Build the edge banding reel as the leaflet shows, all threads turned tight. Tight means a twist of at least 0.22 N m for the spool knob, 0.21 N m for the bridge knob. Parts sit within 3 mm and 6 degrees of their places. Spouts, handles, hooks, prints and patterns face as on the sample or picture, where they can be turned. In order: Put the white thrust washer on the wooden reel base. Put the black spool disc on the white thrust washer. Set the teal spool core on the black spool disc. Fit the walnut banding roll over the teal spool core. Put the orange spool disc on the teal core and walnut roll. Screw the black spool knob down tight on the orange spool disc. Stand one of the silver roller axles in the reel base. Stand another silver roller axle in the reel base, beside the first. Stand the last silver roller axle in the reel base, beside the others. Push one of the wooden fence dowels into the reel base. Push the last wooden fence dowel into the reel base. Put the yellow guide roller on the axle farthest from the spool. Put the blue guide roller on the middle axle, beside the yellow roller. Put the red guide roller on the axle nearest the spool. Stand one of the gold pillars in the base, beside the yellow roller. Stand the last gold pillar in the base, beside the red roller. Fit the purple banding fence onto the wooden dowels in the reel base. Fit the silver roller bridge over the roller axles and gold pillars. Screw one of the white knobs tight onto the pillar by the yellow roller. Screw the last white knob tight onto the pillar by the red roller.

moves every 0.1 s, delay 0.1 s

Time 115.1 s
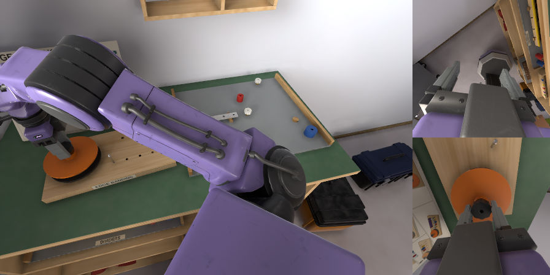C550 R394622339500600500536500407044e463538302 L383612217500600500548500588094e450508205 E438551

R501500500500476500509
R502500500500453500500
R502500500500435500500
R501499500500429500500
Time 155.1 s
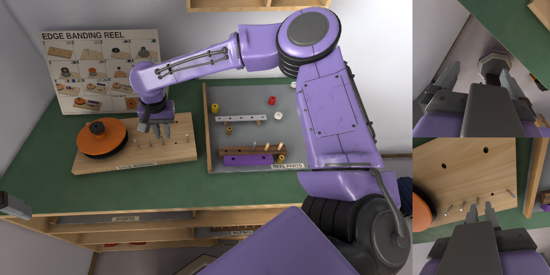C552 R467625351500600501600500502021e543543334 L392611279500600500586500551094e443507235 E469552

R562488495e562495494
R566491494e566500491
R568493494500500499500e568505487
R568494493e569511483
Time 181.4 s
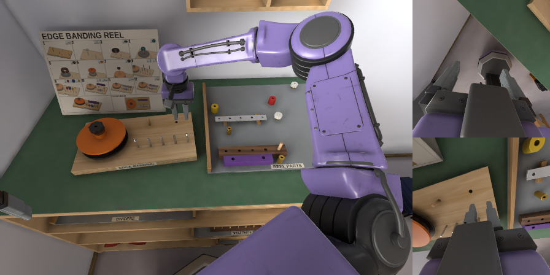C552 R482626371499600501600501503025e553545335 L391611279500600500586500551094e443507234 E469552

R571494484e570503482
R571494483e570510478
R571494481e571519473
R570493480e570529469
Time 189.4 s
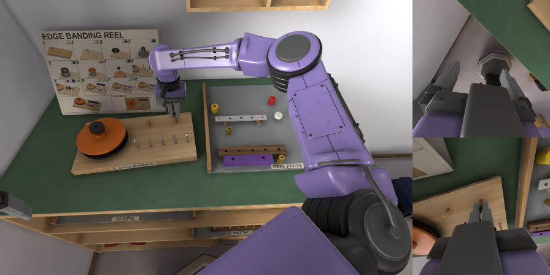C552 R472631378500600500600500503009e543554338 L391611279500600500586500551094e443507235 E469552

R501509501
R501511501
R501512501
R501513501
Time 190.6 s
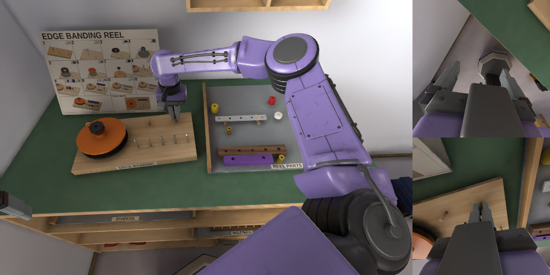C552 R472634378500600500600500503009e543555338 L391611279500600500586500551094e443507234 E469552

hold
hold
R501499501500500500514
R501499500
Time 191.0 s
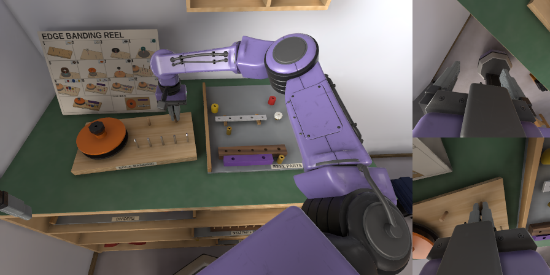C552 R472634378500600500600500503009e542555338 L391611279500600500586500551094e443507234 E469552

hold
hold
hold
hold
R500492499
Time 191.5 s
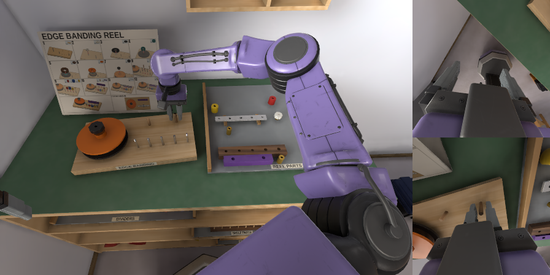C552 R473634378500600500600500503023e543555338 L391611279500600500586500551094e443507234 E469552

R500484499
R500479499
R500481499
R500488499500500499500
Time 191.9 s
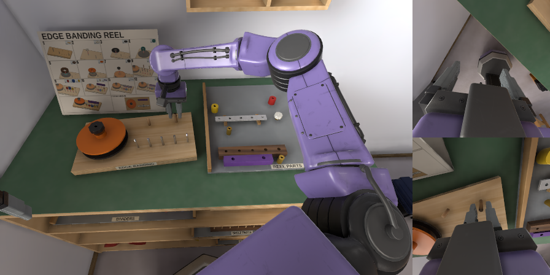C552 R473630378500600500600500503023e543553338 L391611279500600500586500551094e443507234 E469552

hold
hold
R500500500500500500477
hold
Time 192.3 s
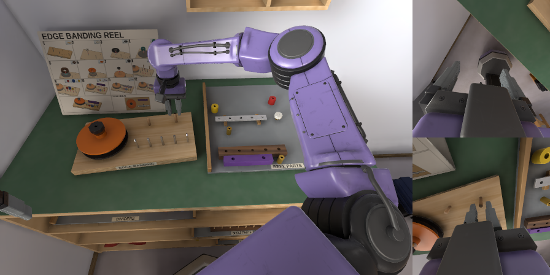C552 R473627378501600500600499503023e543552337 L391611279500600500586500551094e443507234 E469552

hold
hold
hold
R500502500
R500503500
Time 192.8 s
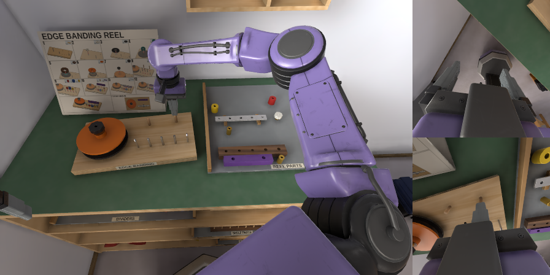C552 R473627378500600500600500503000e543552337 L391611279500600500586500551094e443507234 E469552

R500505500
R500505500
R500505500
R500507500
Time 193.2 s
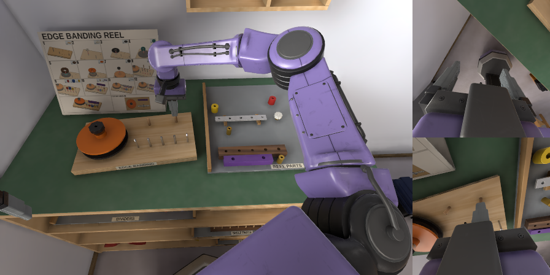C552 R473628378500600500600500503000e543552338 L391611279500600500586500551094e443507235 E469552

R501509501
R501511501
R501512501e501507502
R501514501e501509503
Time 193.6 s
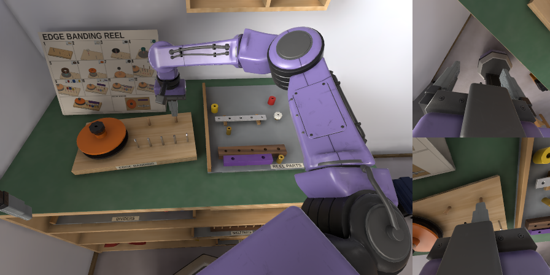C552 R472628379500600501600500503000e543552338 L391611279500600500586500551094e443507235 E469552

R501516501
R502517502
R502517502
R502516501
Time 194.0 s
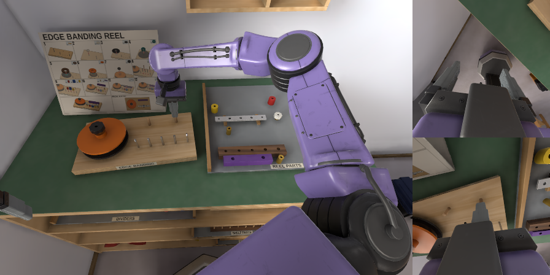C552 R472630379500600501600500503000e543554339 L391612279500600500586500551094e443507235 E469552

R501517501
R501517501
R501517501
R502517502
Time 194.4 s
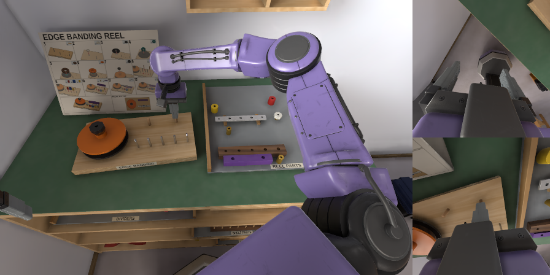C551 R472631379500600501600500503000e543555339 L391612279500600500586500551094e443507236 E469552

R502518502
R502520502
hold
hold
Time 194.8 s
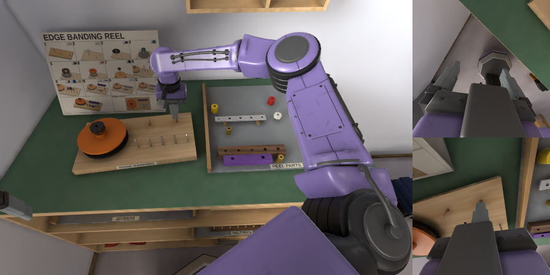C551 R472632380499600501600501503000e543555340 L391612279500600501586500551094e443507236 E469552

hold
R502515501
R501509501
R501502500
R500495500
R500494500
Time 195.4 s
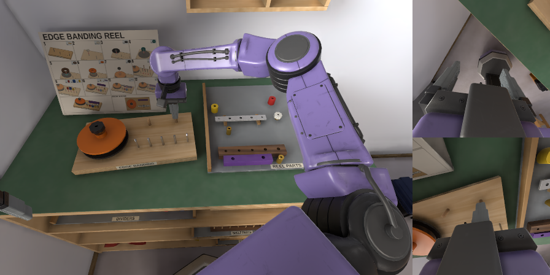C552 R472631379500600501600500502000e543554339 L391612279500600500586500551094e443507235 E469552

R500494499
hold
R500498499
L500501500
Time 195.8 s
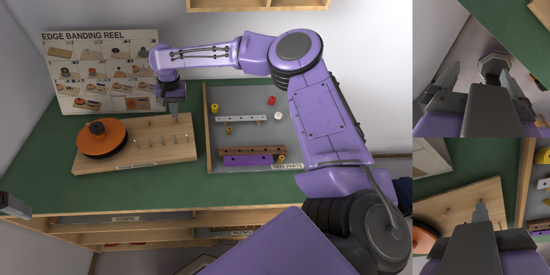C552 R473630378500600500600500503000e543553338 L391611279500600500586500551094e443507235 E469552

hold
R502500501500496500540
R505499502500488500540
R511499505500481500540e511507503
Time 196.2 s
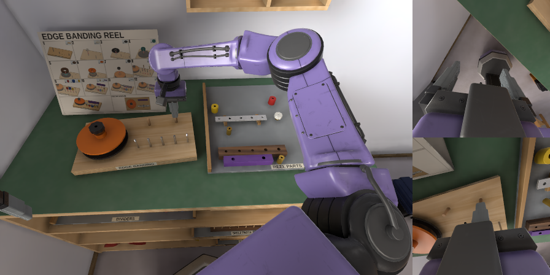C552 R473630378500600500600500503000e543553338 L391612279500600500586500551094e443507234 E469552

R517499509500476500516
R524499513500475500500
R528497515500475500500
R532497517500475500500
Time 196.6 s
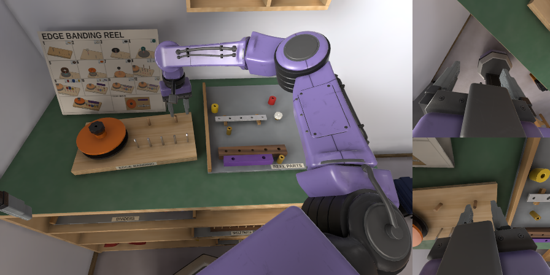C552 R477629380500600500596500527043e548555338 L392611279500600500586500551094e443507234 E469552

R534496518500475500500
R535496518500475500500e526509501
R535497518500475500500
R535497519500474500500
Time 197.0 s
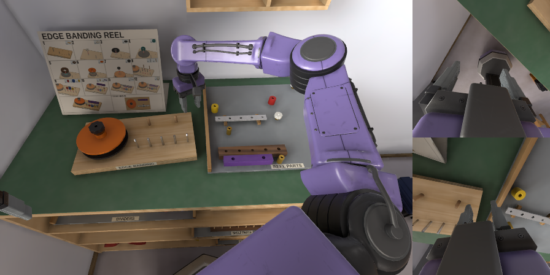C552 R488628386500600500585500553043e556556339 L391611279500600500586500551094e443507234 E469552

R535498519500474500500
R534498518500475500500
R532500517500475499500
R528502515500475499500
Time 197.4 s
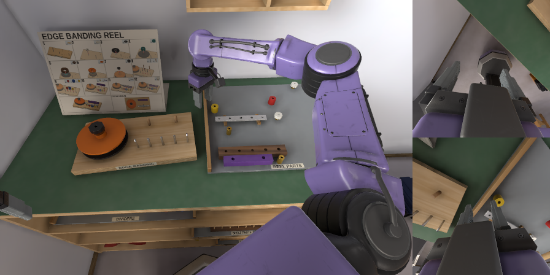C552 R500627392499600500566500575043e563559338 L391612279500600500586500551094e443507234 E469552

R523505512500474500500e513512499
R518508509500475500500
R512511506500475500500
R507511504500479500500
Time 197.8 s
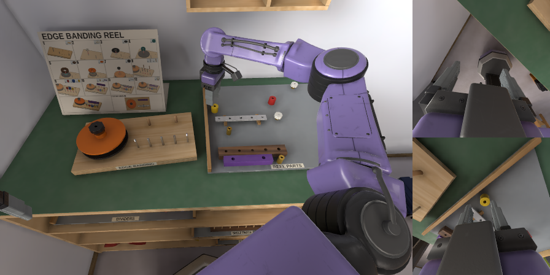C552 R508628396500600500541500591043e567562338 L391612279500600500586500551094e443507235 E469552

R502509501
R500506500
hold
hold
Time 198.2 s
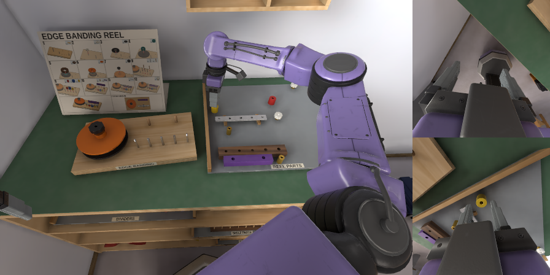C552 R510631397500600500524500597043e568564338 L391612279500600500586500551094e443507234 E469552

hold
hold
R501507499
R501514499
R502519499
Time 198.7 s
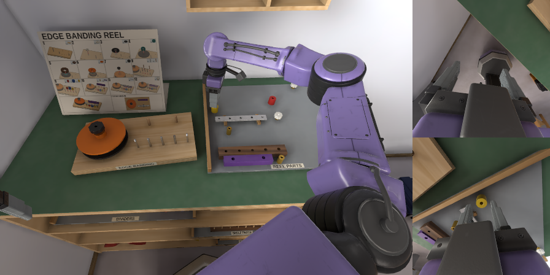C552 R510632397500600500524500597043e568564338 L391612279500600500586500551094e443507235 E469552

R501520500
R501517500
R500514500
R500509500
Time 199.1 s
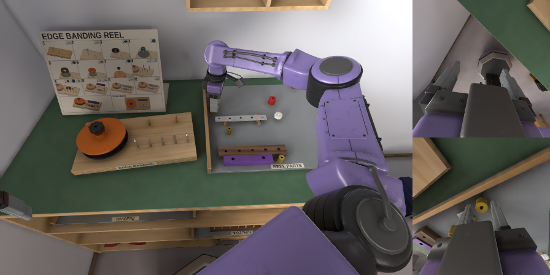C552 R510638397500600500524500597043e568566338 L391612279500600500586500551094e443507234 E469552

hold
hold
R500500500500499500460
R500500500500499500460
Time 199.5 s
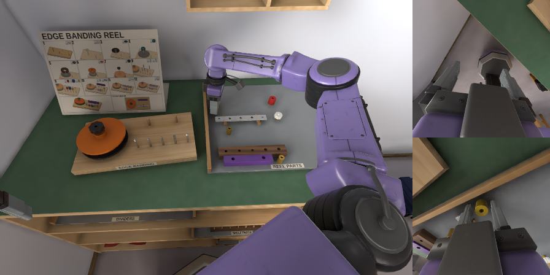C552 R510641397500600500524500597043e567567339 L391612279500600500586500551094e443507234 E469552

R500500500500500500473
hold
hold
hold
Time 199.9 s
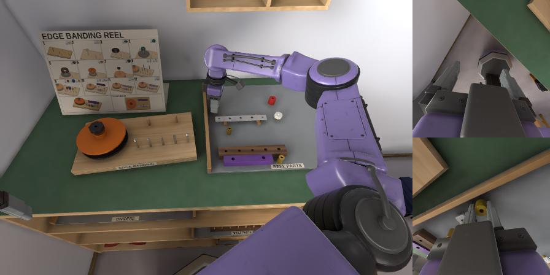C552 R510641397500600500524500597027e567567339 L391612279500600500586500551094e443507235 E469552

R500489499500501500500
R498479497500503500500
R490470487500506500500e504489498
R481467476500509500500
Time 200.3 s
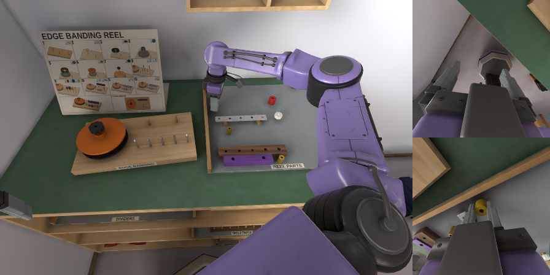C552 R510637396500600500526500597027e568566338 L391612279500600500586500551094e443507234 E469552

R471470463500510500500
R464474455500511500500
R459477449500511500500e491482499
R458479447499511500500e488482499
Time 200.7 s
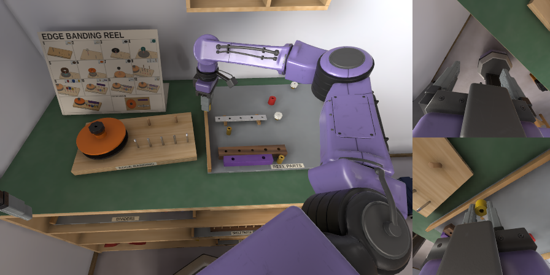C552 R500627385500600500536500593027e569561337 L391612279500600500586500551094e443507235 E469552

R457480445499511500500e484482499
R458481446499511500500e480481499
R458483447500511500500e477482499
R461487449499511500500
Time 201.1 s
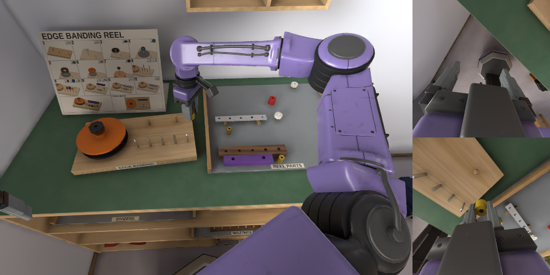C552 R486621367500600500548500588027e564554337 L391611279500600500586500551094e443507234 E469552

R467496457499511500500
R475506468499510500500
R485513481500509500500
R493516491500507500500
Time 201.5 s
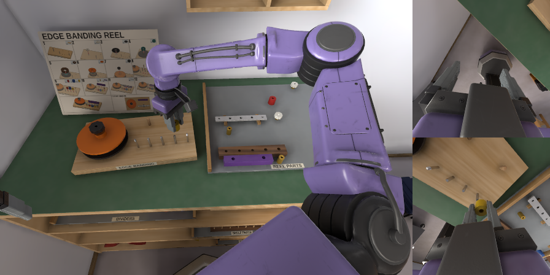C552 R475620354500600500558500581027e557550337 L392612279500600500586500551094e443507235 E469552

R498512497
hold
hold
hold
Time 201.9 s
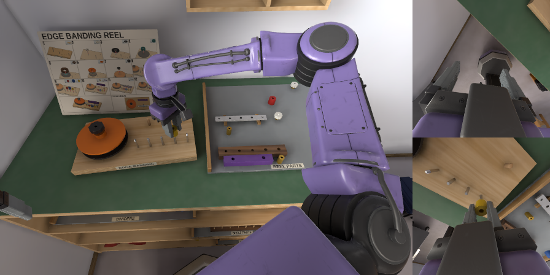C552 R474623353500600500562500578027e554550337 L391612279500600500586500551094e443507234 E469552

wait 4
R500500500
R500501500
R500503500
R500505500
R500506500
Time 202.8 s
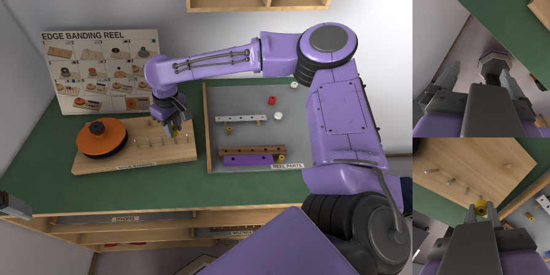C552 R474624353500600500562500578027e554550337 L391612279500600500586500551094e443507235 E469552

R500506500
R500506500
R500507499
R500507499
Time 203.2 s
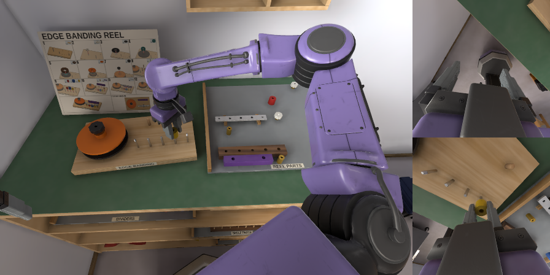C552 R474626353500600500562500578027e554551337 L391612279500600500586500551094e443507235 E469552

R500507499
R500507500e501506502
R500507500
R500507500
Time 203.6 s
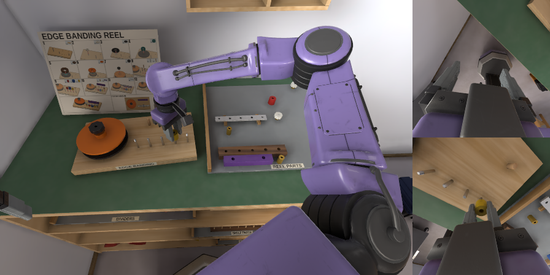C552 R474629353500600500562500578027e554552338 L391612279500600500586500551094e443507235 E469552

R500507500
R500507500
R500506500
R500506500
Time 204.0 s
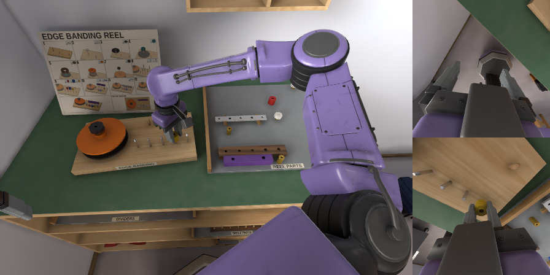C552 R474631353500600500562500578027e554553338 L391612279500600500586500551094e443507235 E469552

R500506500
R500507500
R500507500
R500507500
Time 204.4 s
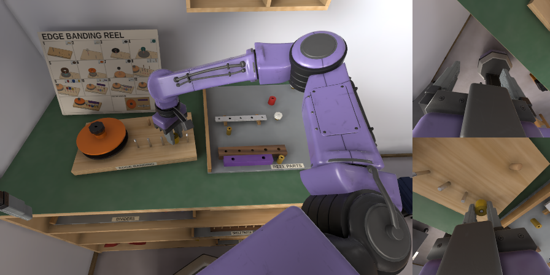C552 R474633353500600500562500578027e553554338 L391612279500600500586500551094e443507235 E469552

R500507500
R500507500
R500507500
R500505500
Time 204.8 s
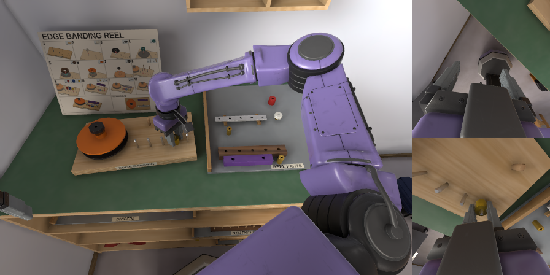C552 R474636353500600500562500578027e553555339 L391612279500600500586500551094e443507235 E469552

hold
hold
R501502500500500500510
hold
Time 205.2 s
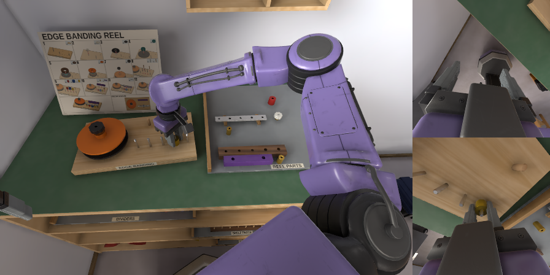C552 R474636353500600500562500578028e552556339 L391612279500600500586500551094e443507235 E469552

R500501500
hold
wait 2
R500489500
R501478500e505493498
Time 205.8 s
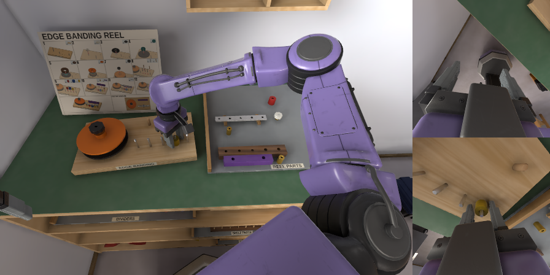C552 R474637353500600500562500578037e553556339 L391612279500600500586500551094e443507235 E469552

R503468499e509489496
R508465498500499500500e513487495
R522470495500498500500e527489494
R539478493500497500518e542494492
